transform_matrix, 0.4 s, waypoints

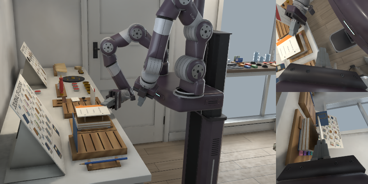R 373 -72 945, 72 69 -4, 0 6 100, 3. L 242 97 1006, 3 -52 -85, -77 54 -36, 0. Base. Camera 645 1284 1426, -30 -91 -28, -95 30 3
right matrix: -0.696 0.000 0.718 0.373 0.717 0.060 0.695 -0.072 -0.043 0.998 -0.042 0.945; gripper: 0.003
left matrix: -0.643 -0.766 0.028 0.242 -0.661 0.536 -0.524 0.097 0.387 -0.355 -0.851 1.006; gripper: 0.000
base: 0.000 0.000 0.000

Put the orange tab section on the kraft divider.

right matrix: -0.696 0.003 0.718 0.373 0.717 0.063 0.694 -0.072 -0.043 0.998 -0.046 0.940; gripper: 0.000
left matrix: -0.644 -0.765 0.029 0.242 -0.661 0.536 -0.525 0.097 0.386 -0.357 -0.851 1.006
